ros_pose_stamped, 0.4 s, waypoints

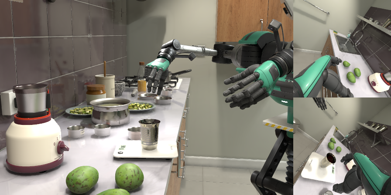R 368 -405 1106, 31 3 -95, 79 54 28, 74, tips 15 2 125, 24 92 125, 6 92 125, -10 40 66, -21 39 60. L 441 7 1176, 55 -71 -44, -74 -66 15, 96, tips 15 12 123, 21 -106 124, 4 -106 125, -13 -107 122, -28 -104 102. Camera 1128 585 1318, -58 -80 -19, -81 59 0
right_pose: {position: {x: 0.3679, y: -0.4052, z: 1.1056}, orientation: {x: 0.471, y: 0.867, z: 0.090, w: 0.132}}
right_gripper: {position: 0.0744}
right_thumb: {thumb_x: 0.0151, thumb_y: 0.0025, thumb_z: 0.1246}
right_index: {index_x: 0.0242, index_y: 0.0920, index_z: 0.1254}
right_middle: {middle_x: 0.0062, middle_y: 0.0917, middle_z: 0.1255}
right_ring: {ring_x: -0.0098, ring_y: 0.0404, ring_z: 0.0659}
right_little: {little_x: -0.0211, little_y: 0.0388, little_z: 0.0599}
left_pose: {position: {x: 0.4413, y: 0.0069, z: 1.1763}, orientation: {x: 0.789, y: -0.309, z: 0.454, w: 0.275}}
left_gripper: {position: 0.0960}
left_thumb: {thumb_x: 0.0150, thumb_y: 0.0120, thumb_z: 0.1231}
left_index: {index_x: 0.0211, index_y: -0.1056, index_z: 0.1242}
left_middle: {middle_x: 0.0040, middle_y: -0.1062, middle_z: 0.1253}
left_ring: {ring_x: -0.0126, ring_y: -0.1069, ring_z: 0.1215}
left_little: {little_x: -0.0281, little_y: -0.1044, little_z: 0.1022}

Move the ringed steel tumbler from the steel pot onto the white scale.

right_pose: {position: {x: 0.4076, y: -0.3923, z: 1.0750}, orientation: {x: 0.600, y: 0.775, z: 0.197, w: -0.037}}
right_gripper: {position: 0.0958}
right_thumb: {thumb_x: 0.0151, thumb_y: -0.0085, thumb_z: 0.1246}
right_index: {index_x: 0.0241, index_y: 0.1022, index_z: 0.1253}
right_middle: {middle_x: 0.0062, middle_y: 0.1029, middle_z: 0.1254}
right_ring: {ring_x: -0.0098, ring_y: 0.0405, ring_z: 0.0659}
right_little: {little_x: -0.0208, little_y: 0.0387, little_z: 0.0599}
